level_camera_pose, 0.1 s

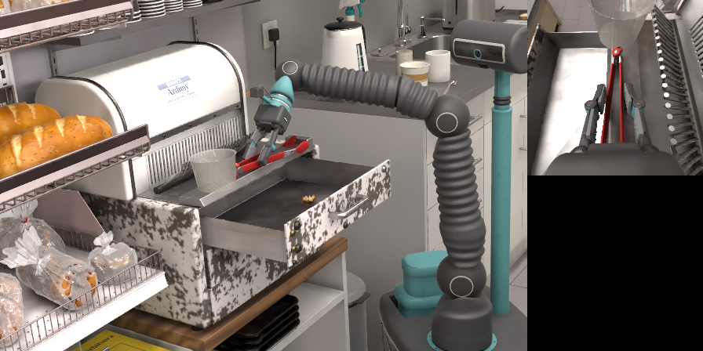R -65 608 1915, -41 66 -63, -84 -1 54, 30. Camera 744, -3 32 95, 100 8 0
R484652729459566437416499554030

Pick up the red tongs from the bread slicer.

R484652729456566439417496555020
